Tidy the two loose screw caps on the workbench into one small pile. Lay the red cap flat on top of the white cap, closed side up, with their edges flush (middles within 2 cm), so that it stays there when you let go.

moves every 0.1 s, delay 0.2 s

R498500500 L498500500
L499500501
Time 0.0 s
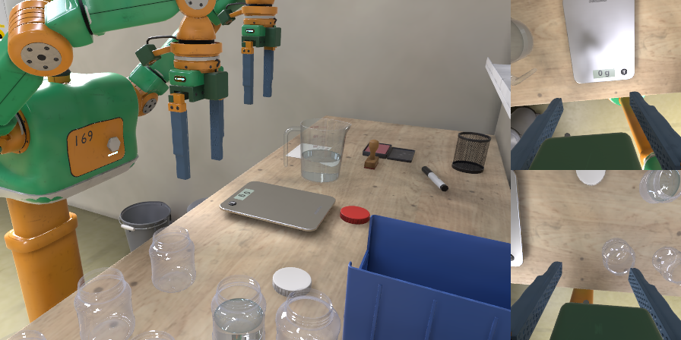C522 R479553389500600500455500411080e430506380 L502541454500600499456499410080e468503486

L501499506499499498500
L505498514498497495500
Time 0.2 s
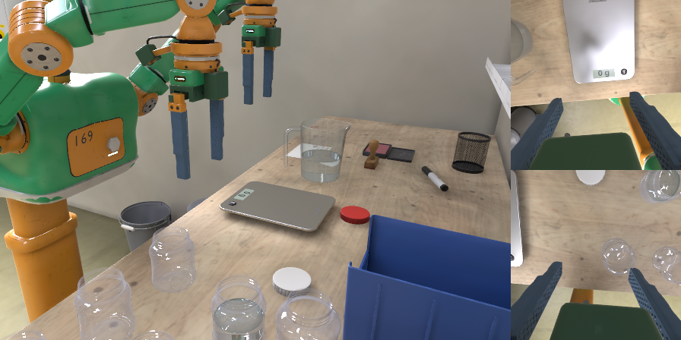C522 R479553389500600500455500411080e430506380 L502541454499600499456499410080e468503486

L509498523497495493500
L511500531496494491500
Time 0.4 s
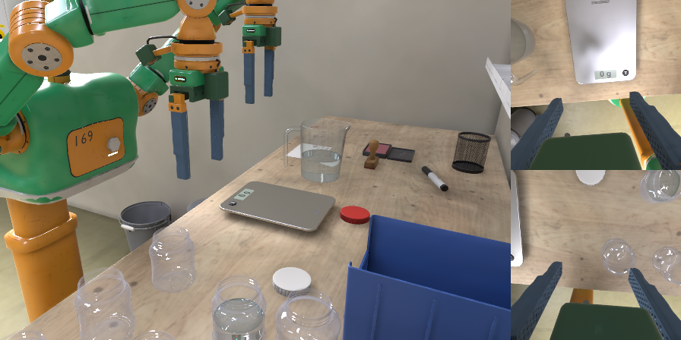C522 R480553389500600500455500411080e430506380 L503540456502600498457499410080e468503487

L512503536494493490500e488510536
R498500499 L513507536492494489500e485516539
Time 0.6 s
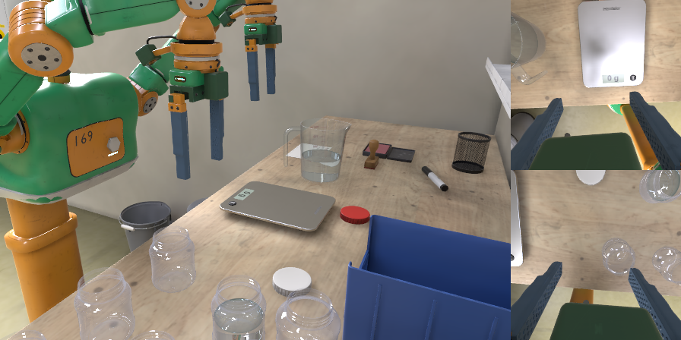C522 R479553389500600500455500411080e430506380 L506540462508600495461499408080e466504492

L512513532491496488500e486525539
L511518524490499487500e488533537
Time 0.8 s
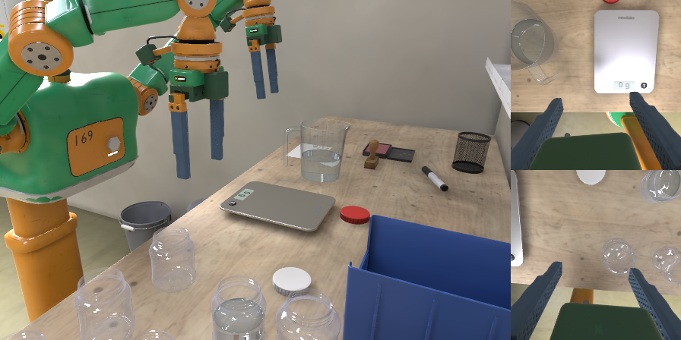C522 R479553389500600500455500411080e430506380 L509541470516598490465496406080e464506500

L511521511489502487500e491539532
L510521497488505487500e497544524
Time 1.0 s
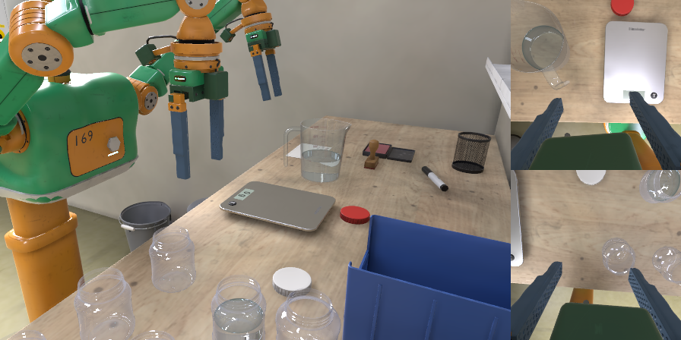C522 R479553389500600500455500411080e430506380 L511545477525595483467492406080e460512510

L508517482487508486500e502545515
L506511469486511486500e504544509
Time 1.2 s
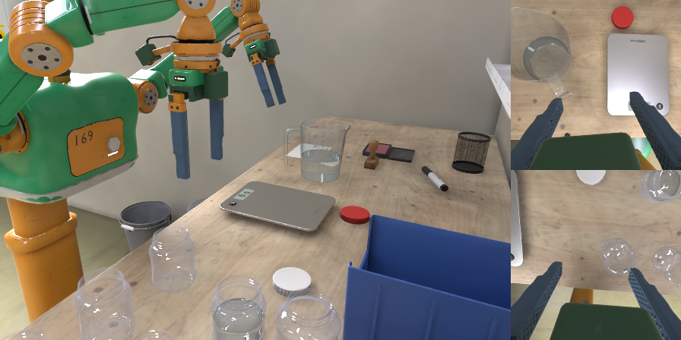C522 R479553389500600500455500411080e430506380 L514549479534590473463487408080e458521517

L503504461487512486500
L499498459489512486500
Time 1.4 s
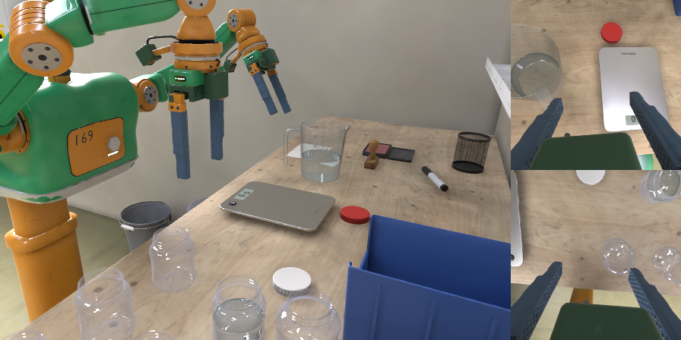C522 R479553389500600500455500411080e430506380 L516553474542582461455482412080e458531521

L496493461490512487500e510530493
L495491468491510489500e510525491
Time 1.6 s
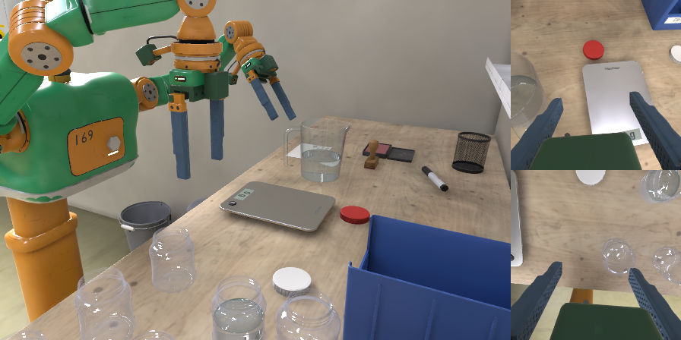C522 R480553389500600500455500411080e430506380 L517553465546573450445479419080e460540521

L495492477493507492500e508516492
L496495488e504508496
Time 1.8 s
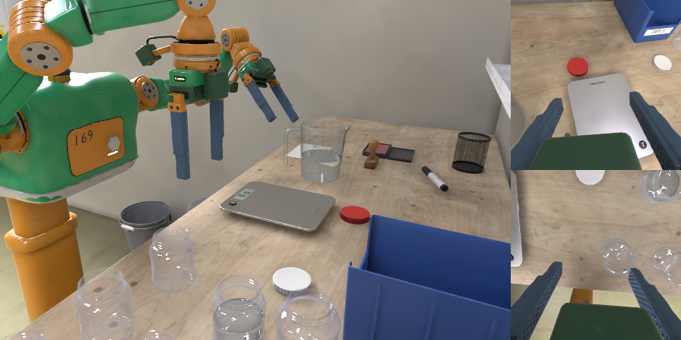C522 R479553388500600500455500411080e430506380 L516551457548565441437479425080e462546520

L498498496499502499500e502501498
hold
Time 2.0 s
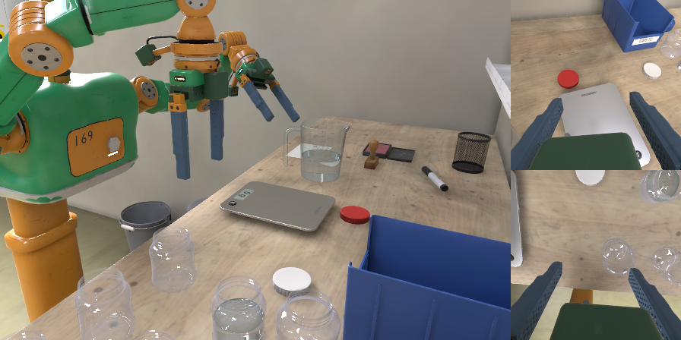C522 R479553389500600500455500411080e430506380 L516550452549560437433479429080e464550518

L498500500
hold
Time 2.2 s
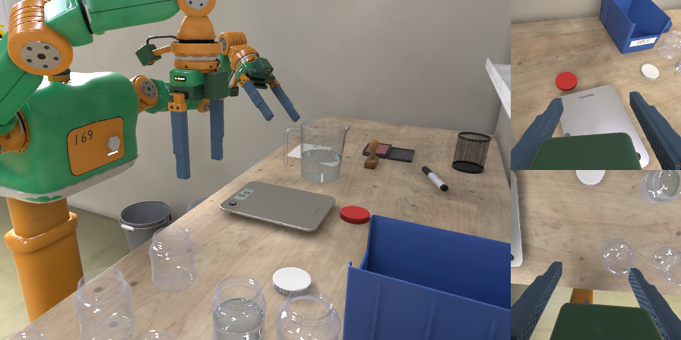C522 R479553389500600500455500411080e430506380 L516550452548560436432480429080e464550518

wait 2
L497499500
hold
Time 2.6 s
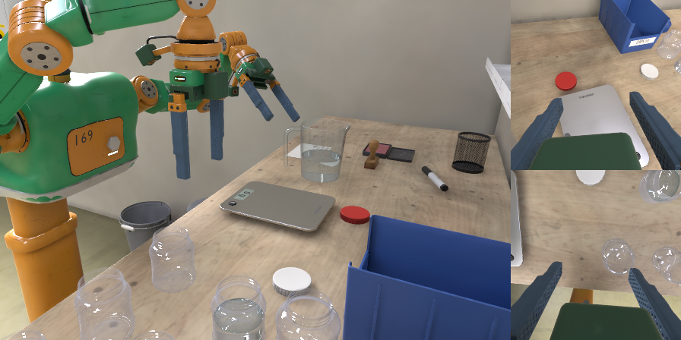C522 R479553389500600500455500411080e430506380 L516550452548560436432479430080e464550518

L497500499
hold
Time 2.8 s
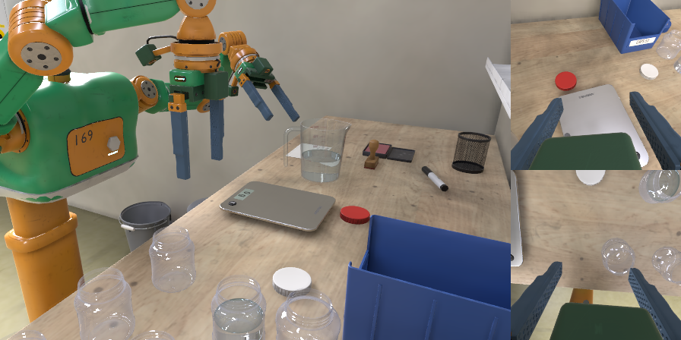C522 R479553389500600500455500411080e430506380 L515550452548560436432479430080e464550518

hold
L502503499500499500500
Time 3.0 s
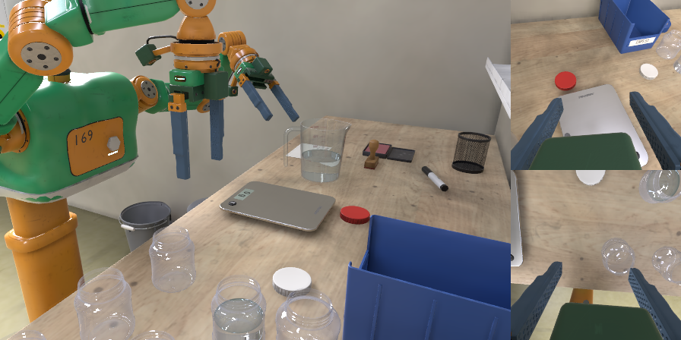C522 R479553389500600500455500411080e430506380 L515550452548560436432479430080e464550518

L506507497501498500500
L512513494503498501500
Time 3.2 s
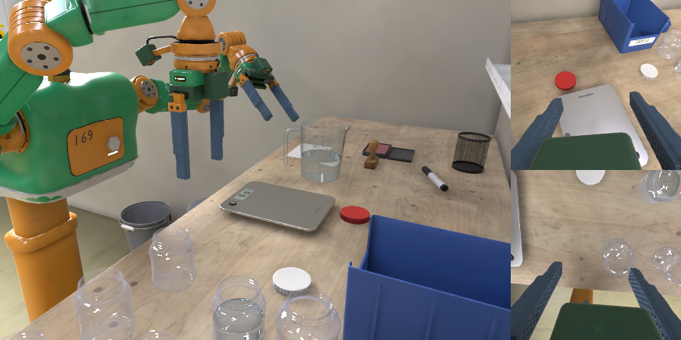C522 R479553389500600500455500411080e430506380 L515550452548560436432479429080e464550518

L519519492505496501500e509491494
L527525491507494501500
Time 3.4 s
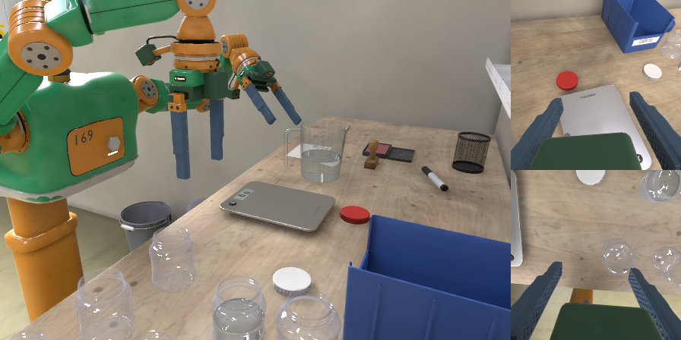C522 R479553389500600500455500411080e430506380 L517552451549561438433480428080e464550518

L532530487508494501500
L534533485509494501500
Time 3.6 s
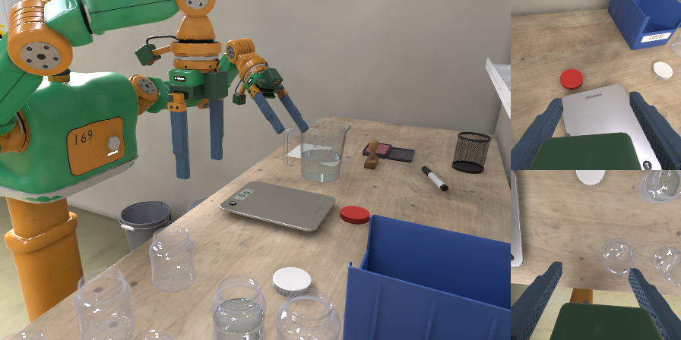C522 R479553389500600500455500411080e430506380 L523557449550564442436482425080e465548517

L533534486509493501500
L532534487508492500500
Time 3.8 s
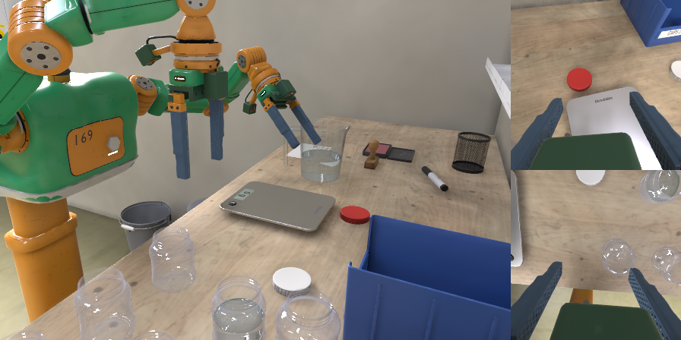C522 R480553389500600500455500411080e430506380 L530565446551569448439486422080e471552511

L530534488508493499500
L524530490507494499500
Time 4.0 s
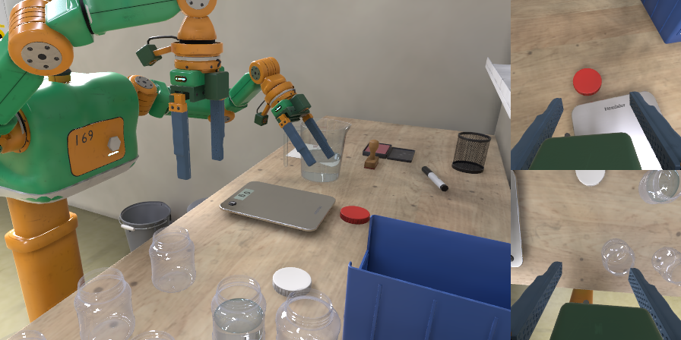C522 R480553388500600500455500411080e430506380 L538572443552573455443490418080e476555503

L518524492506495499500
L512517494504496499500
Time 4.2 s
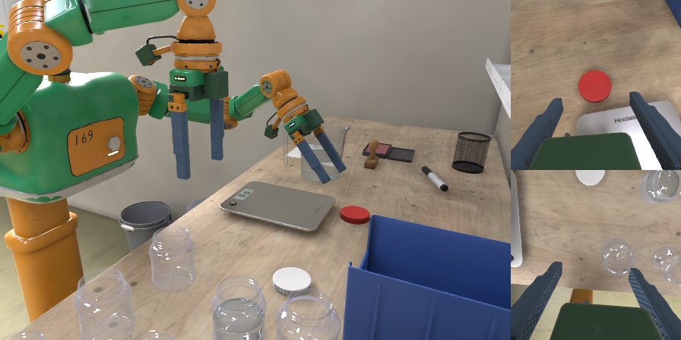C522 R480553389500600500455500411080e430506380 L545580440554575462447495415080e479557497

L506510496502497499500
L502504499
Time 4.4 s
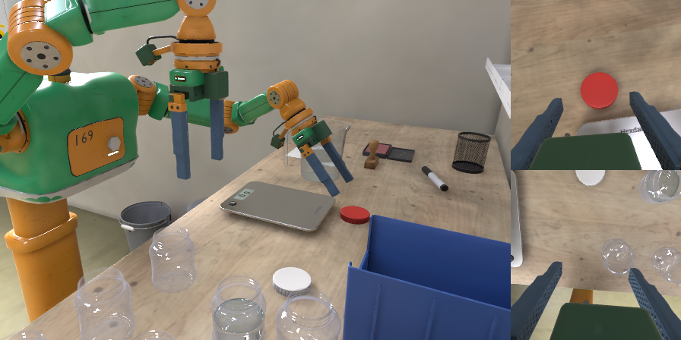C522 R480553389500600500455500411080e430506380 L548585439555577467450498414080e481558492

hold
hold
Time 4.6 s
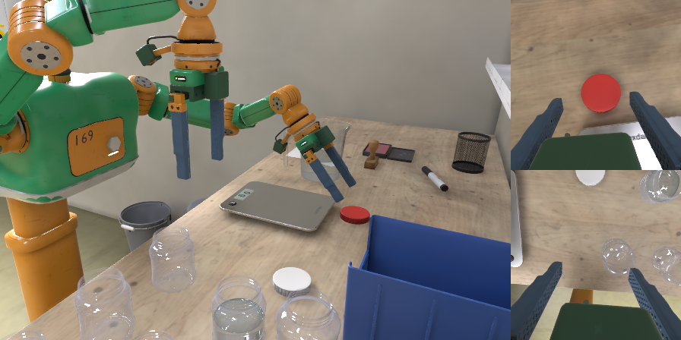C522 R480553389500600500455500411080e430506380 L550587438556577468451499413080e481559490

hold
L500502498
L501506495
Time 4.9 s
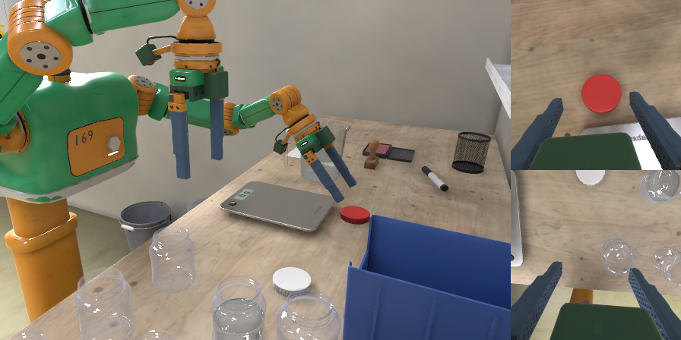C522 R479553389500600500455500411080e430506380 L550587438556577468451500413080e481559490

L504511492
L506515490
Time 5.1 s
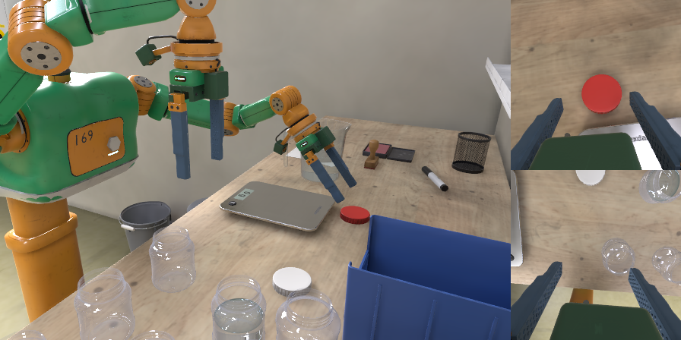C522 R480553389500600500455500411080e430506380 L550587438556577468451500413080e481559489

L507516491
L507515493
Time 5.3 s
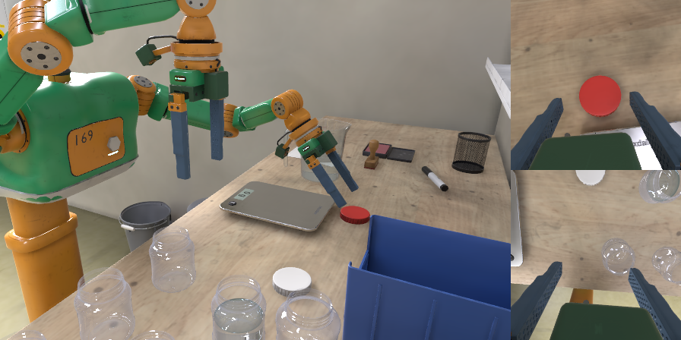C522 R480553389500600500455500411080e430506380 L551590436556577468451499413080e481560488

L505510495
L502505497
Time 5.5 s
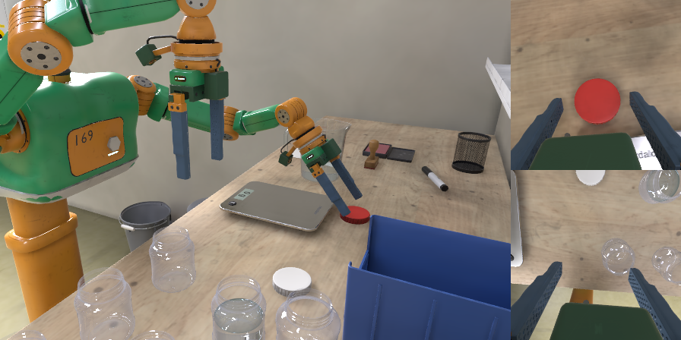C522 R480553389500600500455500411080e430506380 L553594434556577468451499413080e482561485

L500502499
L500501499
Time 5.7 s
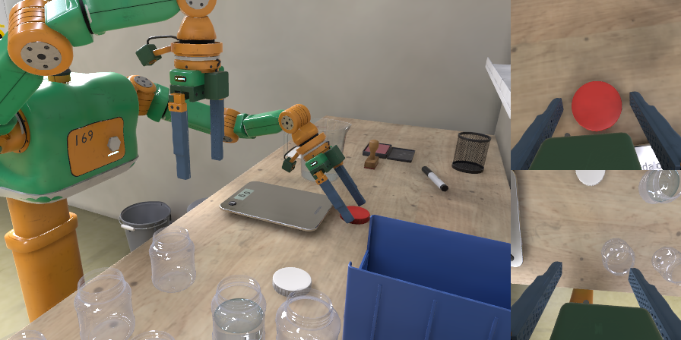C522 R480553389500600500455500411080e430506380 L555596433556577468451499413080e482562483

hold
hold
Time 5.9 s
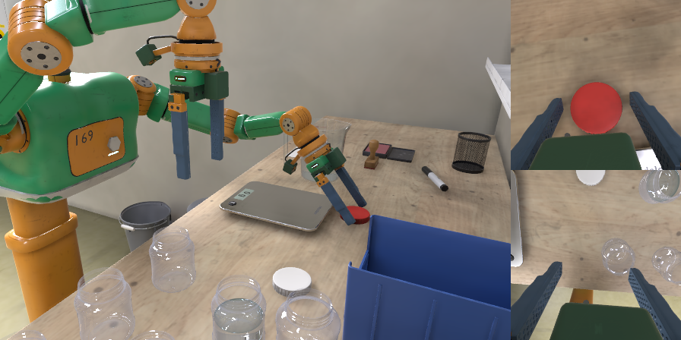C522 R480553389500600500455500411080e430506380 L555597433556577468451500413080e482562483

L498499500
L498499500500500500474
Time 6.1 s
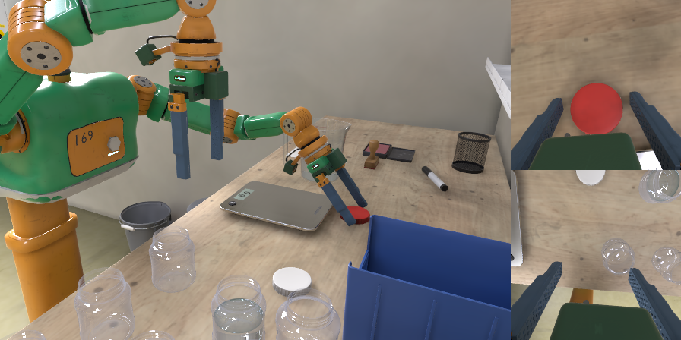C522 R480553389500600500455500411080e430506380 L556597433556577468451500413080e482562482

hold
hold
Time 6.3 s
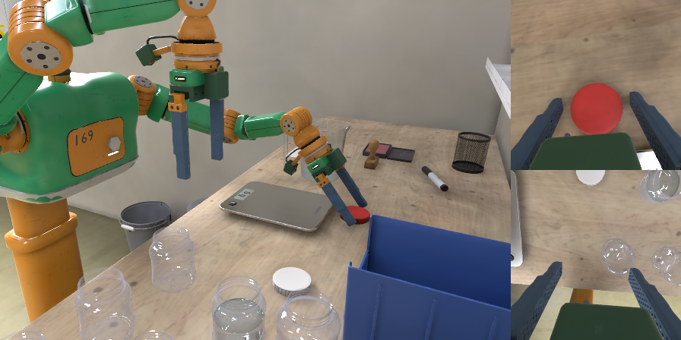C522 R480553389500600500455500411080e430506380 L555597433556577468451500413080e482562482

hold
hold
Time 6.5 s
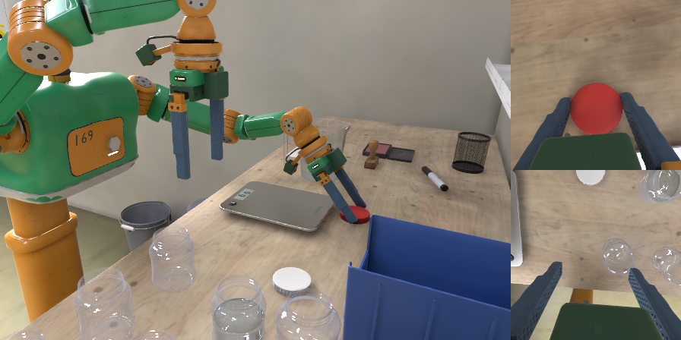C522 R480553389500600500455500411080e430506380 L555597433556577468451500413061e482562482

hold
L498495500500500500490
L497488498
L495479495501501500500
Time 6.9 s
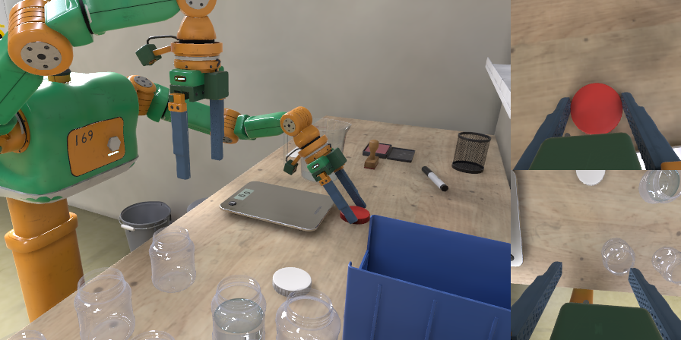C522 R480553389500600500455500411080e430506380 L556597433556577468451500413060e482562482

L491473490501504500500
L483478478502510501500
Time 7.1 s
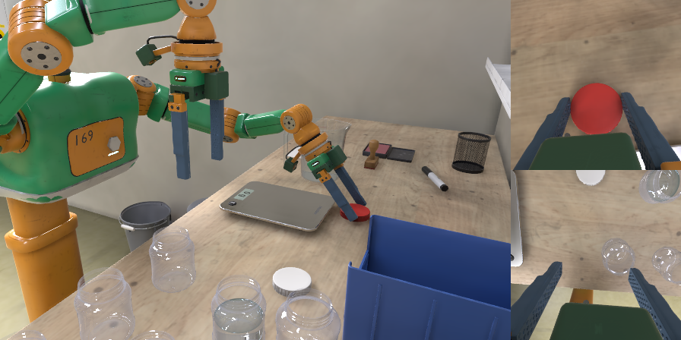C522 R480553389500600500455500411080e430506380 L555595433556577468451499413060e482561482

L477487468502515503500
L475495464502517503500
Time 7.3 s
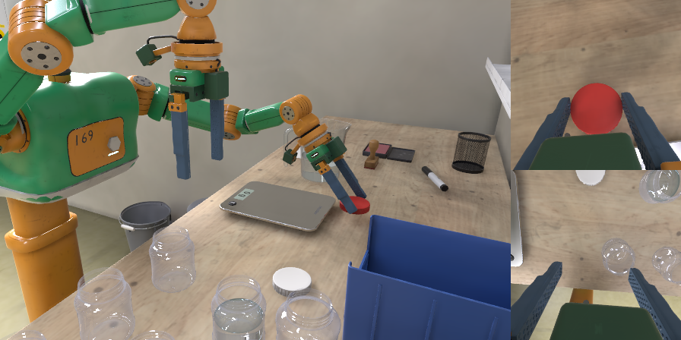C522 R480553389500600500455500411080e430506380 L554589431555577468449500414060e483559481

L474499464502518502500
L474501465501519502500
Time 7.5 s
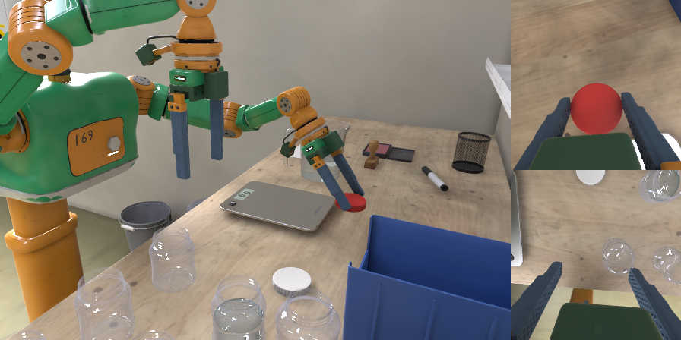C522 R479553389500600500455500411080e430506380 L549586424550579464440501420060e484557478

L474501465500519502500
L473501464500518501500
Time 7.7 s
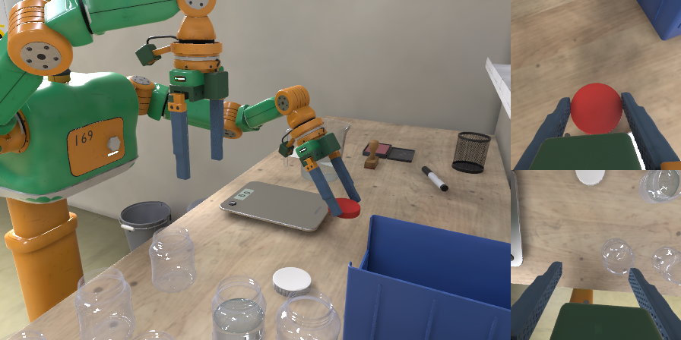C522 R480553388500600500455500411080e430506380 L544586416543580459430501429060e484556475

L473500464499518500500
L474500465498518500500
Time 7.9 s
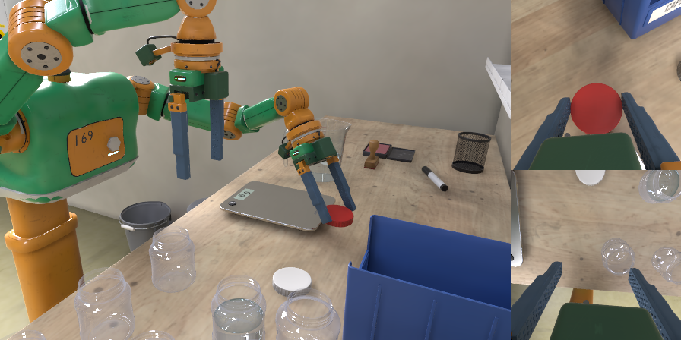C522 R480553389500600500455500411080e430506380 L539586408536581453420500440060e484556471

L474500465497518500500
L474500465497518499500
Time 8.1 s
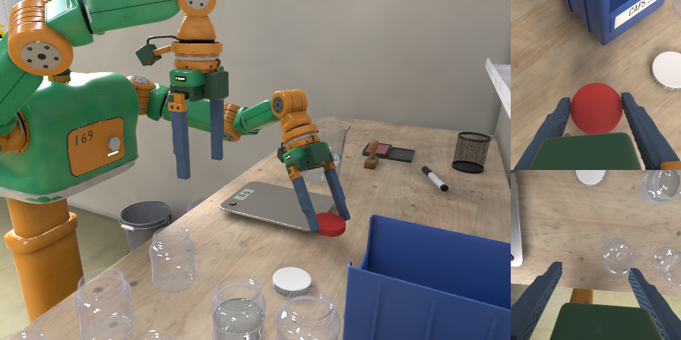C522 R480553389500600500455500411080e430506380 L533587400529581449413500451060e484556467

L474500465497518499500
L476501468496514499500
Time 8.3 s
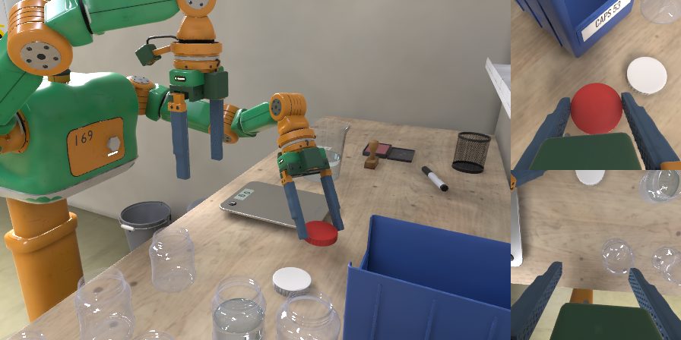C522 R479553389500600500455500411080e430506380 L528587392521580444407499463060e483555463

L479502472496510499500
L484502480498506499500
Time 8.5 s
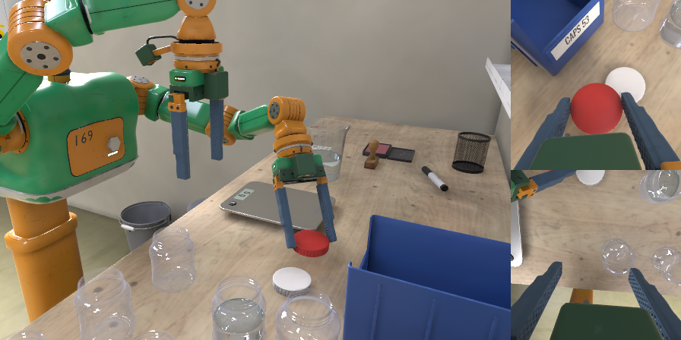C522 R479553389500600500455500411080e430506380 L522587384514579440403499477060e482555458

L490502488
L495501495
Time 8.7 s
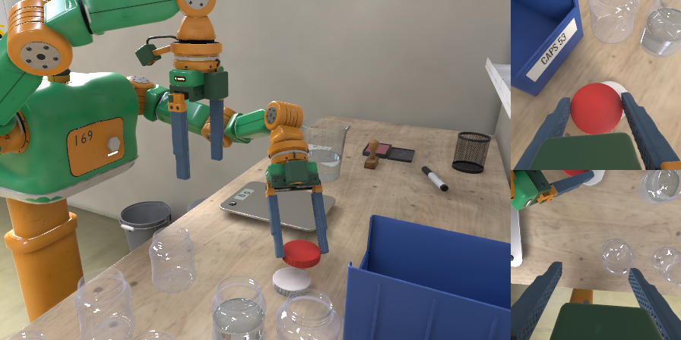C522 R479553388500600500455500411080e430506380 L518587378510577437401500484060e481555454

hold
hold
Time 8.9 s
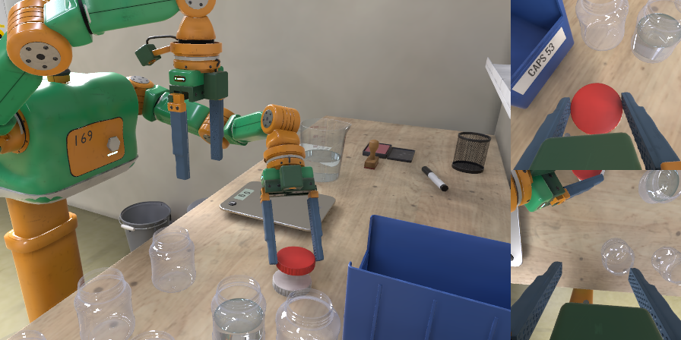C522 R479553388500600500455500411080e430506380 L516588375509577437401500486060e480555452

hold
hold
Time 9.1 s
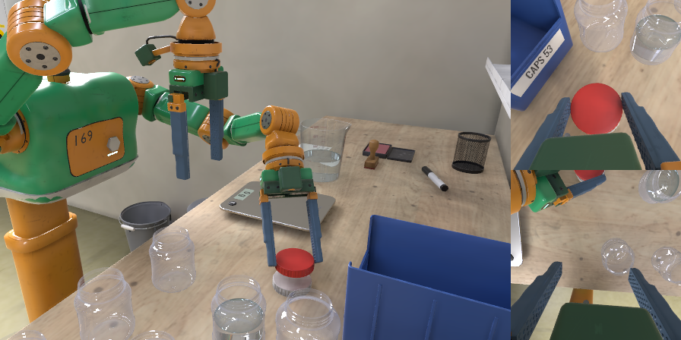C522 R479553388500600500455500411080e430506380 L516588374509577436401500486060e480555452

hold
L499500502
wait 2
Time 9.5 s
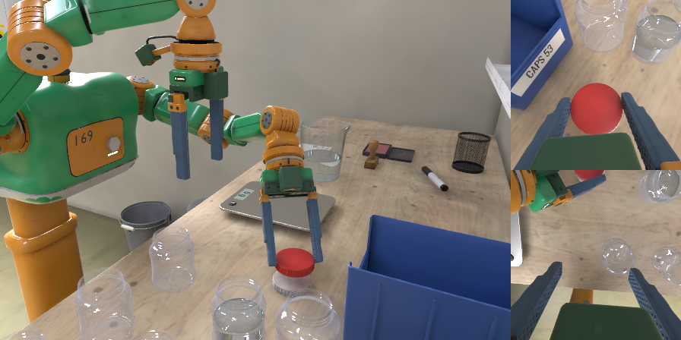C522 R479553388500600500455500411080e430506380 L516588375509577436401500486060e480555452

hold
L497503501
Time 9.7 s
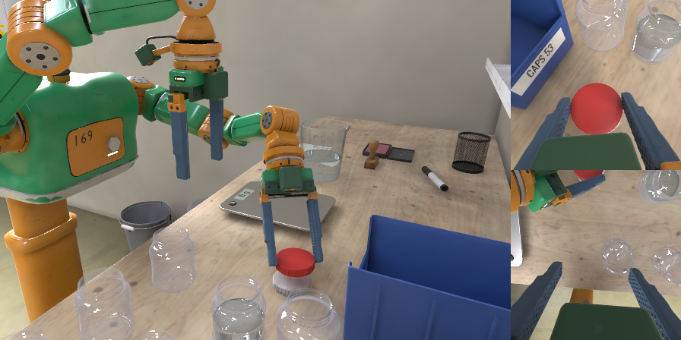C522 R479553388500600500455500411080e430506380 L516588375509577436401500486060e480555452

L496506501
L496510501
